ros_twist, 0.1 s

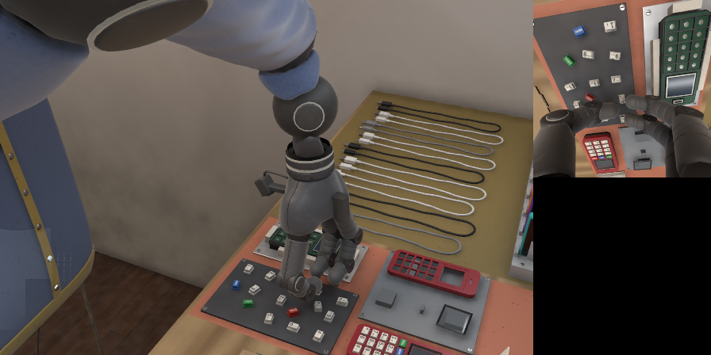R 549 156 19, 13 -1 -99, 27 96 3, 8, tips 0 -16 159, 15 14 160, -15 14 160. Camera 709 -463 573, -31 80 -52, 93 37 1

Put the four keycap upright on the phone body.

twist: {linear: {x: -0.002, y: 0.000, z: -0.017}, angular: {x: 0.00, y: 0.00, z: 0.00}}
gripper: {position: 0.007}
thumb: {thumb_x: 0.000, thumb_y: 0.000, thumb_z: 0.000}
index: {index_x: 0.000, index_y: 0.000, index_z: 0.000}
middle: {middle_x: 0.000, middle_y: 0.000, middle_z: 0.000}
